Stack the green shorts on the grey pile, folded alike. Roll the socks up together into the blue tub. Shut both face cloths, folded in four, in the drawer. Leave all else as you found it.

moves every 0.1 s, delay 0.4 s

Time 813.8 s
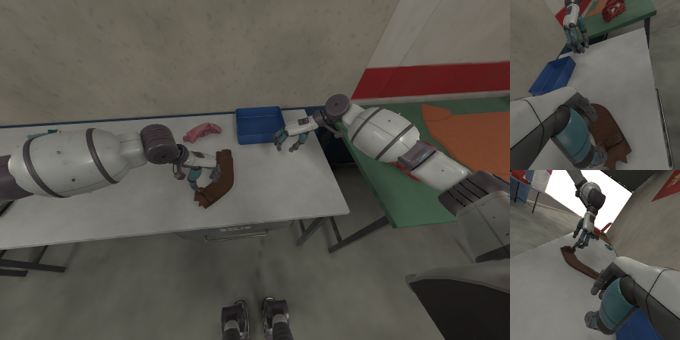C555 R534644379474597500403474501037t522529653i530586655m506587654e635597290 L450649336485598487428480434061t521483653i530401655m506401655e343568269 E494554

L489507490512500487500
L489508490512499488500
L490509491511499488500
L491511492510500488500
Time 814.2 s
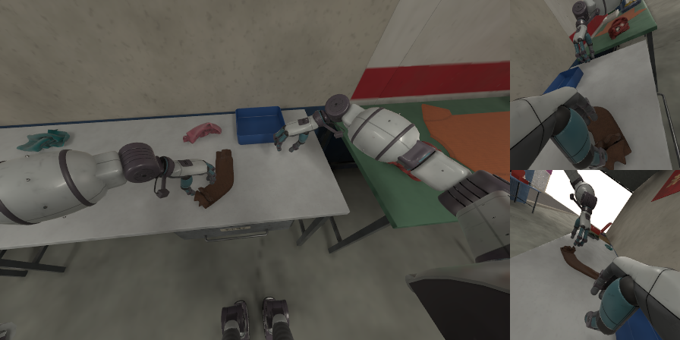C555 R534644379474597500403474501037t522529653i530586655m506587654e635597290 L446650332501600501426501433062t521483653i530401655m506401655e336568253 E494554

L492514493510500489500
L493516494509500491500
L496515495507501493500
L497512498505500494500
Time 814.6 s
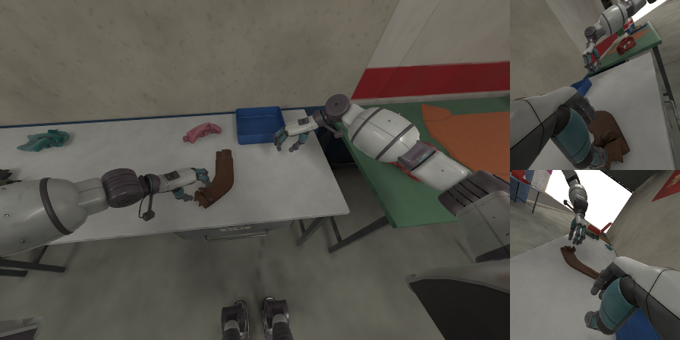C555 R534644379474597500403474501037t522529653i530586655m506587654e635597291 L442653329519597518429526434062t521483653i530401655m506401655e331566237 E494554

L498511499504500495500
L499512499504500496500
L501512501503500497500
L503512502502500498500
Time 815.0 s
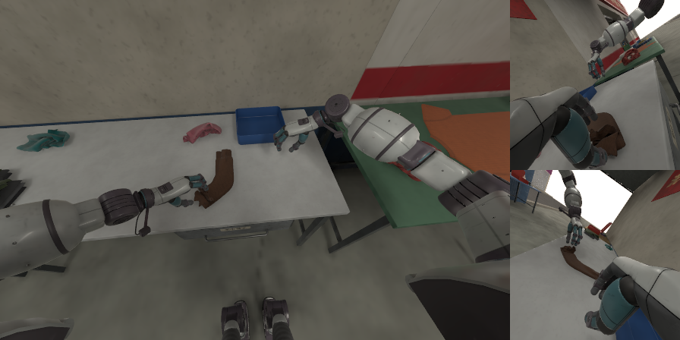C555 R534644379474597500403474501037t522529653i530586655m506587654e635597291 L440659327531591529433542439062t521483653i530401655m506401655e331570228 E494554

L503509504502500498500
L502505502
hold
hold
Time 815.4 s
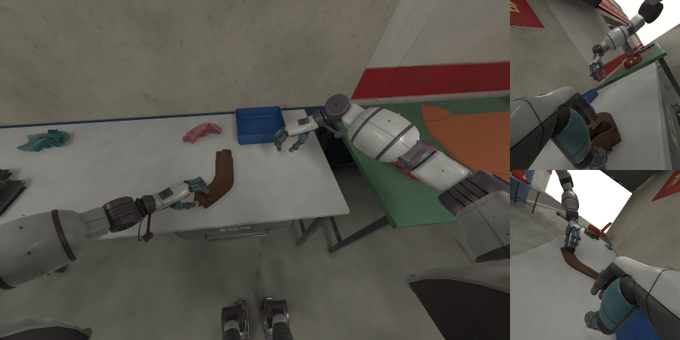C555 R534644379474597500403474501037t522529653i530586655m506587654e635597291 L440664327536587533436549441062t521483653i530401655m506401655e332576224 E494554

hold
L500501501t501495500i500503500m500503500
L501501501t500492500i500506500m500506500
L501501501t500489500i500509500m500509500
L501501501t500489500i500510500m500510500
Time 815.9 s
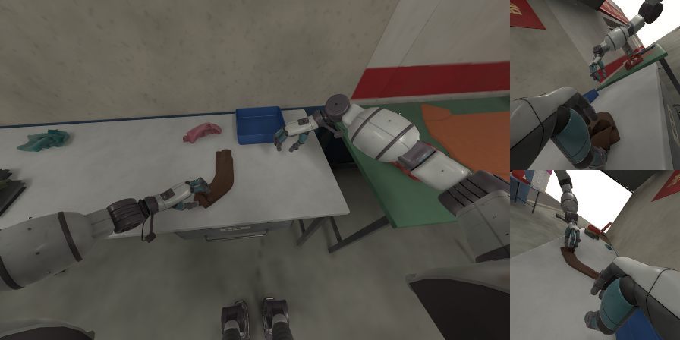C555 R534644379474597500403474501037t522529653i530586655m506587654e635597291 L441666328537586534436550441062t521483653i530401655m506401655e333580224 E494554

L501501501t500489500i500511500m500511500
L501501501t500490500i500511500m500511500
L501501501t500490500i500511500m500511500
L501501501t500490500i500511500m500511500
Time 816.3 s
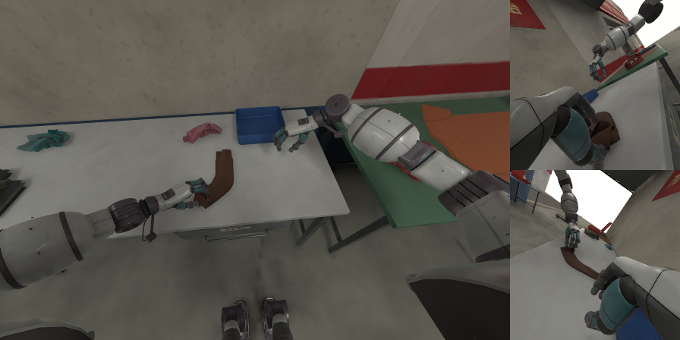C555 R534644379474597500403474501037t522529653i530586655m506587654e635597290 L441666328537586534436550441045t521474653i530408655m506408655e333580224 E494554

L501501501t500496500i500506500m500506500
L501502501t500496500i500505500m500505500
Lt500497499i500503499m500502499
L501501501t501493498i500506498m500503499
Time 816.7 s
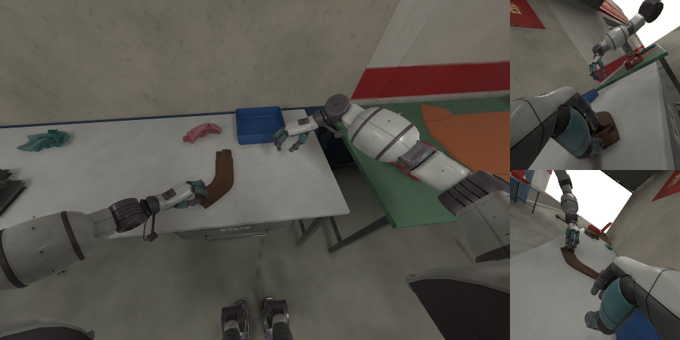C555 R534644379474597500403474501037t522529653i530586655m506587654e635597290 L442667329537586534436550441019t521462654i530422655m506422655e334581224 E494554

L501501501500500501500t500499500i500502500m500501500
Li500499500
L501501501i500498501
L501501501
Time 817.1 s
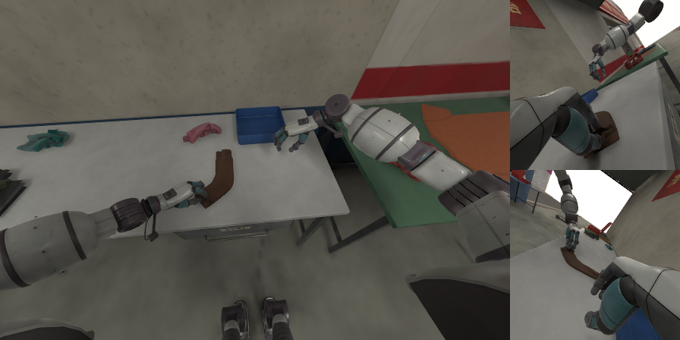C555 R534644379474597500403474501037t522529653i530586655m506587654e635597290 L442667329537586534436550441007t522456653i530429654m506428654e334581225 E494554

L501502501t500499500
hold
L500501501
L500501501
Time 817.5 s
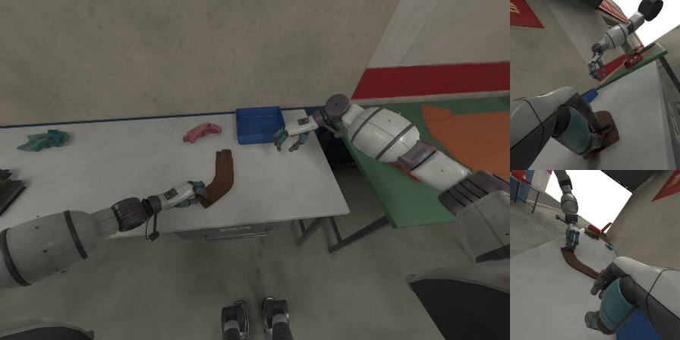C555 R534644379474597500403474501037t522529653i530586655m506587654e635597291 L443668330536587534436550442006t521456653i530429655m506429655e334582225 E494554

hold
hold
hold
hold
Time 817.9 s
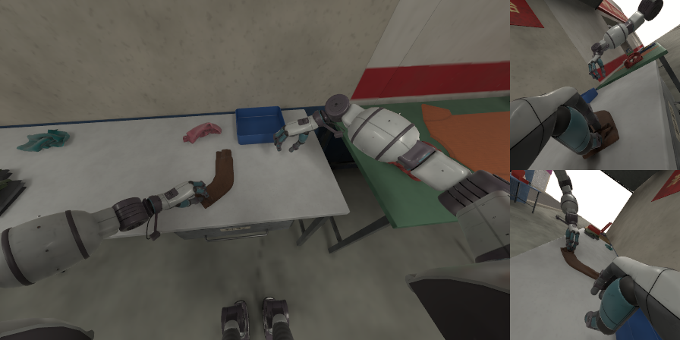C555 R534644379474597500403474501037t522529653i530586655m506587654e635597291 L443668330536587534436550442006t522455653i530429655m506429655e334583225 E494554

hold
Lt500496500i500505500m500504500
Lt500495500i500507500m500506500
Lt500494500i500507500m500506500
Lt500493499i500509498m500507499
Lt500496499i500506498m500503499
Lt500491497i500509497m501505498
Lt501486495i499511496m501506497
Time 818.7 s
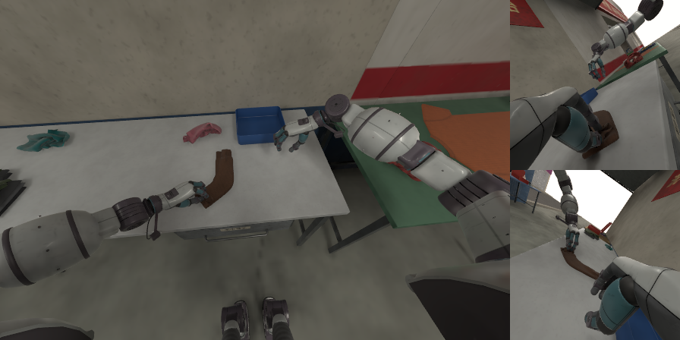C555 R534644379474597500403474501037t522529653i530586655m506587654e635597291 L443668330536587534436550441001t522454654i530432656m505432656e334583226 E494554

Lt501482495i499513496m501507497
hold
hold
Lt501482494i499513495
L501500501
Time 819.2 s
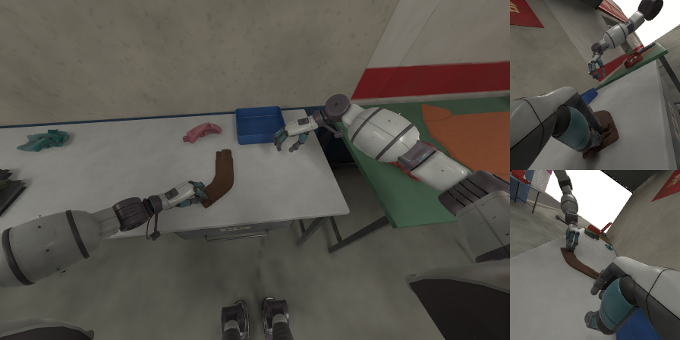C555 R534644379474597500403474501037t522529653i530586655m506587654e635597291 L443668330536587534436550441000t522454654i531434656m506435656e334583226 E494554

L501499501498500502500
L502498502496500504500
L502496502495500505500
L503496502495500505500
L502496502495500505500
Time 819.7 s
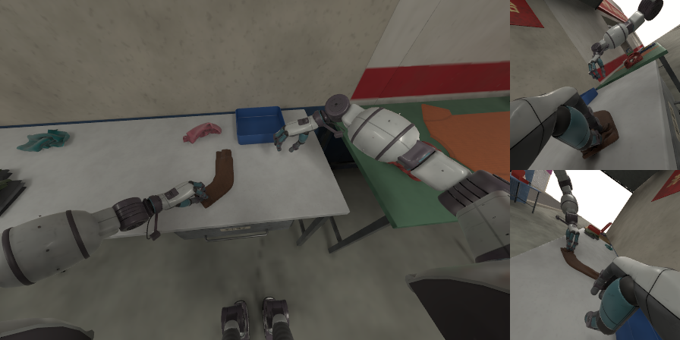C555 R534644379474597500403474501037t522529653i530586655m506587654e635597291 L443668330536587534436550441000t521453655i531434656m506435656e334583226 E494554

L502496502494500506500
L503495502493500506500
L504495503493500507500
L504496503493500508500
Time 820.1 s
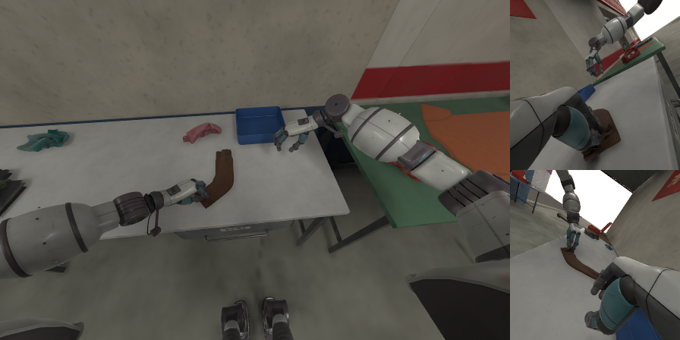C555 R534644379474597500403474501037t522529653i530586655m506587654e635597290 L443667331530591528433542439000t521453655i531434656m506435655e333578231 E494554

L504496503492500508500
L504496504491500508500
L505496505491500509500
L505496505490500511500
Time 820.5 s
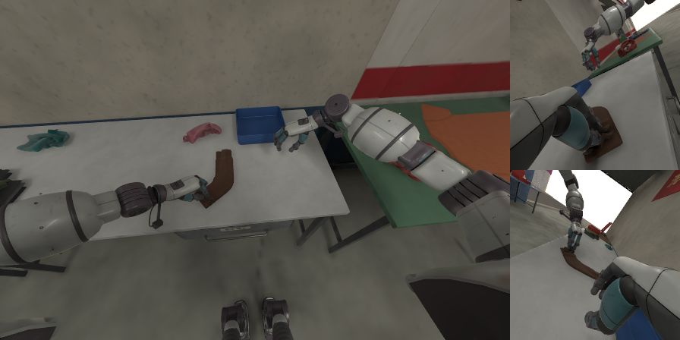C555 R534644379475597500403475501037t522529653i530586655m506587654e635597291 L444666331522596520430530435000t521453655i531434656m506436655e333573238 E494554

L506496505490500511500
L506496505490500511500
L506497505489500512500
L506498506489500512500e516498538
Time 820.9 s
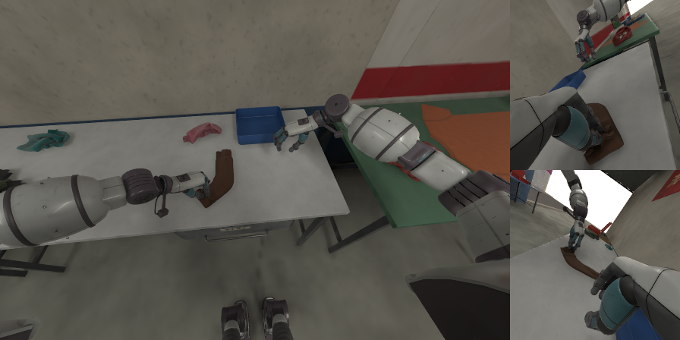C555 R534644379475597500403475501037t522529653i530586655m506587654e635597291 L445664332510599508427512433000t521453655i531434656m506436655e335572247 E494554

L506499506489500512500
L506500507488500512500
L507500507488500512500
L507501507489500512500
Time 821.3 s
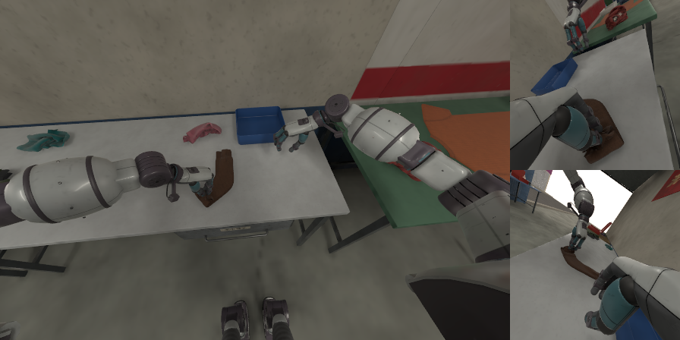C555 R534644379475597500403475501037t522529653i530586655m506587654e635597291 L447663333495600495427493432000t521453655i531435656m506436655e340572260 E494554

L507503506490500512500
L507503506490500512500
L506503506490500512500
L506503505490500511500
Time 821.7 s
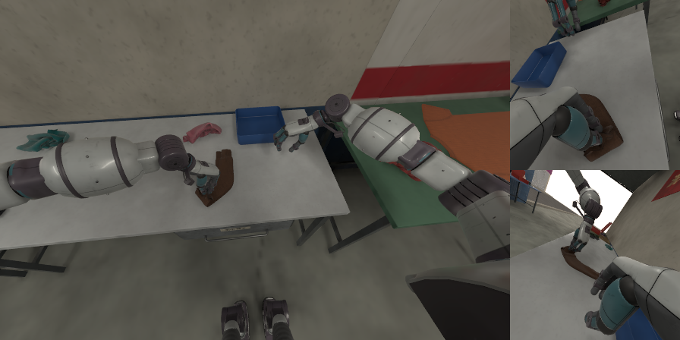C555 R534644379475597500403475501037t522529653i530586655m506587654e635597290 L449662335476594476431466436000t521453655i531435656m506436655e348571276 E494554

L506503505491500510500
L505504504492501509500e524498524
L503504503492501508500
L503503503493500508500
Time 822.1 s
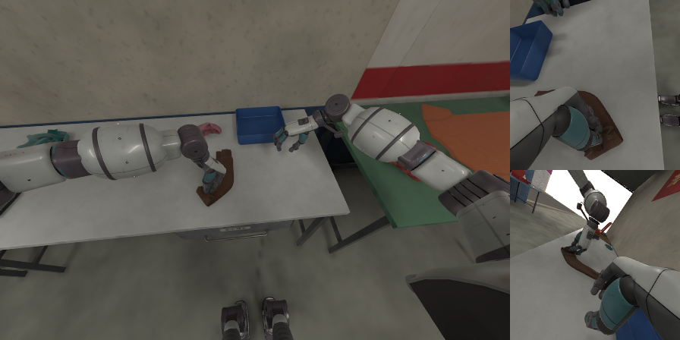C555 R534644379475597500403475501037t522529653i530586655m506587654e635597290 L451663337460584463439445443000t521453655i531435656m506436655e359572290 E494554

L503505503494500507500
L503505503494500507500
L502504502494500506500
L503503502495500505500
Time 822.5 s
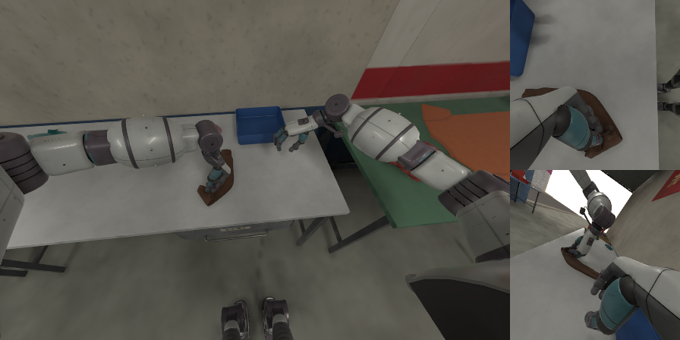C555 R534644379474597500403474501037t522529653i530586655m506587654e635597291 L452664339449572453447431452000t521453655i531435656m506437655e369572300 E494554

L502503502496500505500
L502504501496500505500
L501503501496500505500
L501502501
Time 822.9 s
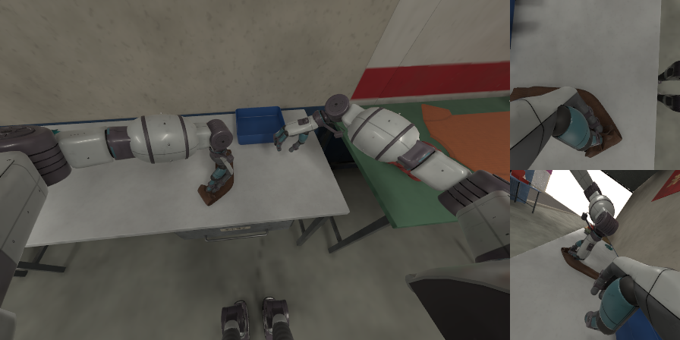C555 R534645379475597500403475501037t522529653i530586655m506587654e635597290 L453666339442562446454421459000t521453655i531435656m506437655e377574306 E494554

hold
hold
hold
hold
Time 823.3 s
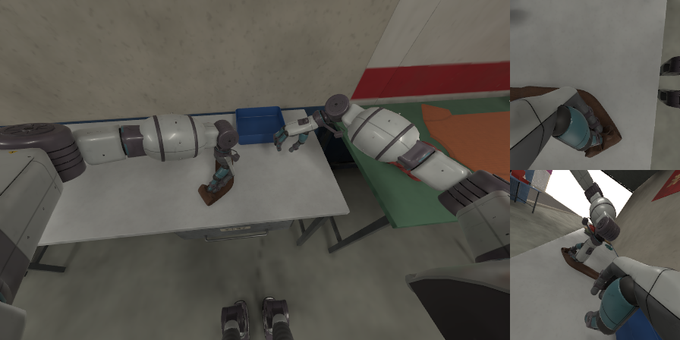C555 R534645379475597500403475501037t522529653i530586655m506587654e635597291 L454667340438554443460416464000t521453655i531435656m506437655e383575310 E494554

L500499501t501483495
L501498501t501490497i499505498m500499499
L501497501t500502498i499491500m500490499
L501497501t500509499i499485501m500485500
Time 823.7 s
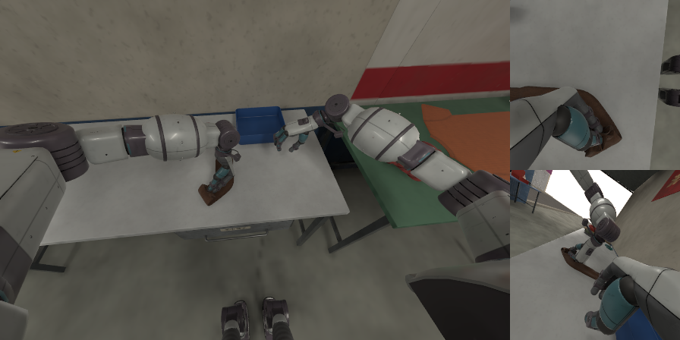C555 R534644379474597500403474501037t522529653i530586655m506587654e635597291 L454667340438553442461415464000t521453655i531435656m506437655e384575310 E494554

L501497501t500512499i499486499m500486500
L501498501t500509500i500492499
L501499501499501500500t500503500i500498499m500494501
hold
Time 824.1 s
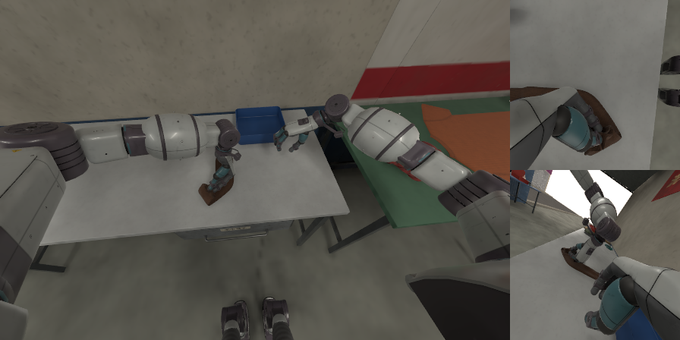C555 R534645379474597500403474501037t522529653i530586655m506587654e635597290 L454666340438553443461415464002t521453653i530431655m506431654e384575310 E494554

Li500501500
Lm499496501
hold
hold
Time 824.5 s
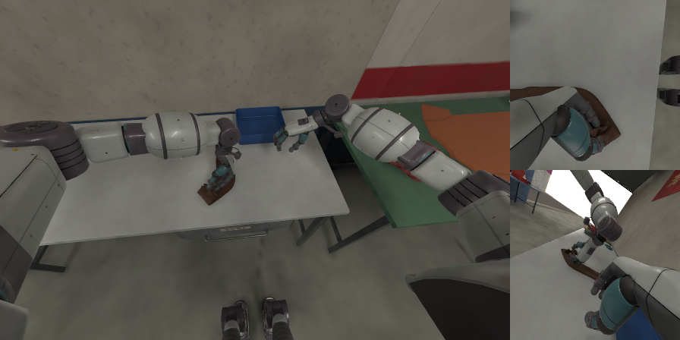C555 R534645379474597500403474501037t522529653i530586655m506587654e635597291 L454665341437553443460415465022t521463653i530420655m506421654e384574311 E494554

L503498503501500500500
L507495506502500499500
L509493508502499498500
L508493508502499498500m501500500
L507492507502500498500m501502500
L506490505503500497500m500503500
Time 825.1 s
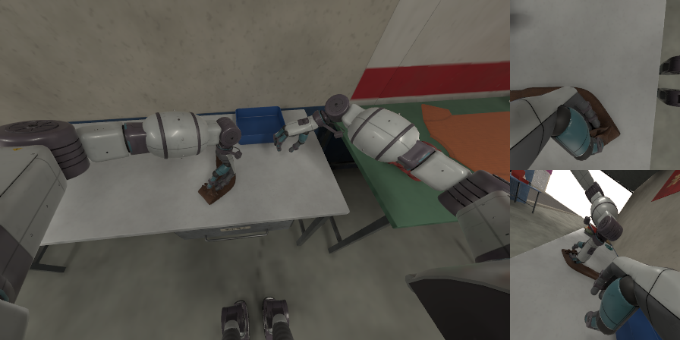C555 R534645379474597500403474501037t522529653i530586655m506587654e635597291 L455664341438554443460416464023t521463653i530421655m505419655e385574311 E494554

L502488502506500494500e485491493
L498486499509500491500e474489486
L495485496510500489500
L494484494511500487500
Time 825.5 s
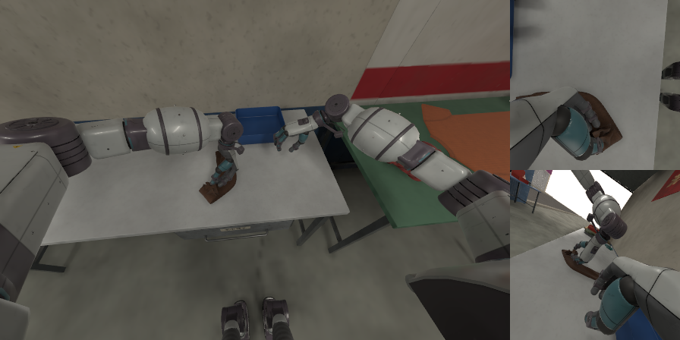C555 R534644379474597500403474501037t522529653i530586655m506587654e635597290 L459661345440558445458418461023t521463653i530421655m506419655e386573312 E494554

L493484493512500487500
L493485492512500487500
L492489492512500486500
L491492492512500486500
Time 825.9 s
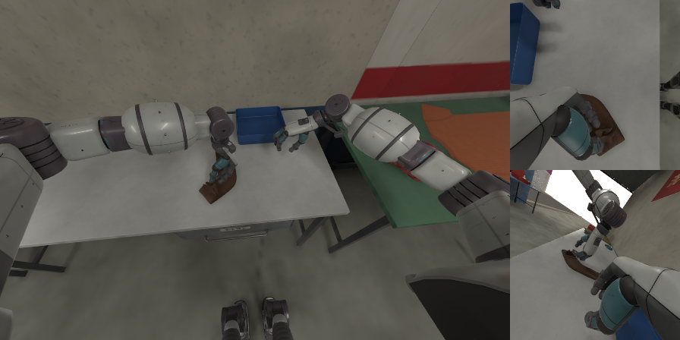C555 R534644379474597500403474501037t522529653i530586655m506587654e635597290 L459655344449572453447431451022t521463653i530421655m505421655e377569307 E494554

L490495492511500487500
L491498491511500488500
L491500491510499488500
L491501491509500489500
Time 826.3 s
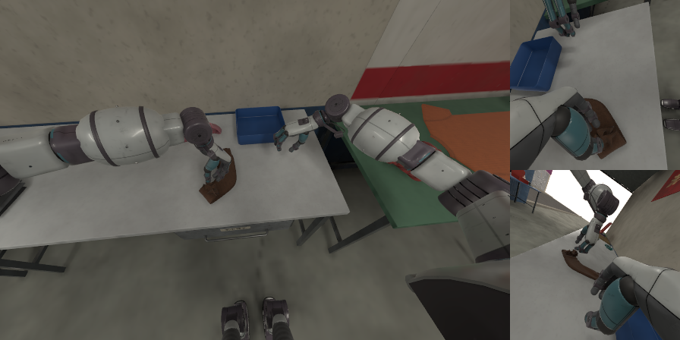C555 R534644379474597500403474501037t522529653i530586655m506587654e635597290 L456650342465588469435453440022t521463653i530421655m505421655e361568293 E494554

L491500492509500490500e480497466
L492501493508500491500
L493502493507500492500
L493503494506500493500
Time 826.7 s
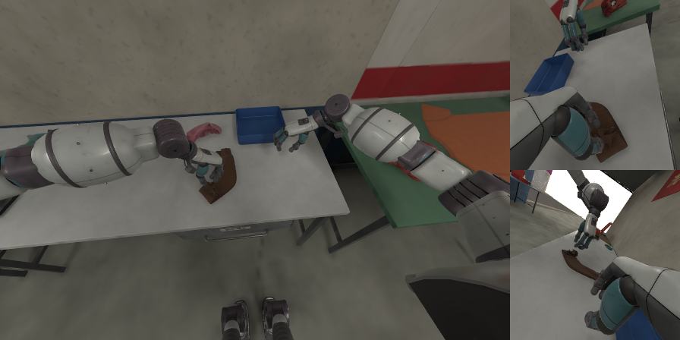C555 R534644379474597500403474501037t522529653i530586655m506587654e635597290 L453650339482597483429475434022t521463653i530421655m505421655e348569276 E494554

L494502495505500494500
L495502495505500495500
L497501497
hold
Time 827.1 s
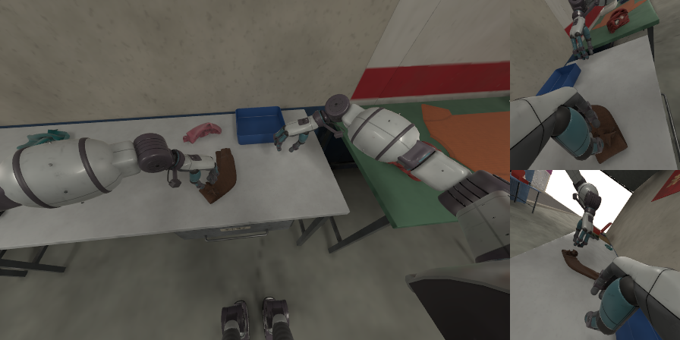C555 R534644379474597500403474501037t522529653i530586655m506587654e635597290 L450650337494600495427492432022t521463653i530421655m505421655e341568263 E494554

hold
L500501500
hold
hold
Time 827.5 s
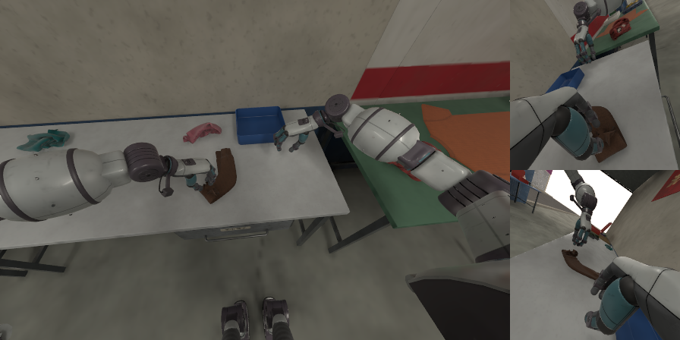C555 R534644379474597500403474501037t522529653i530586655m506587654e635597291 L449651335500600500426500432022t521463653i530421655m505421655e337568256 E494554

L496504497501500499500t500501500i500499500m500499500
L492509493502500498500
L490515491502500497500
L491519491503500496500
